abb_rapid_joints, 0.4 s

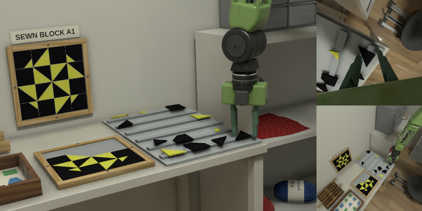R joints 7 38 131 1 11 74, 648 -68 20, 0 0 -100, -99 -15 0, 42. Torso joints 607. Base. Camera 241 1071 442, 49 -83 -27, -87 -49 -5
MoveAbsJ [6.6,37.8,131.4,0.8,10.8,73.9], vmax, fine, tool0;
g_MoveTo 41.8;
Set_torso [607.4];
Set_base [0.0,0.0,0.0];

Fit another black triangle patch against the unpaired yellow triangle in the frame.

MoveAbsJ [6.6,37.9,131.4,0.8,10.6,73.9], vmax, fine, tool0;
Set_base [0.1,0.0,0.0];
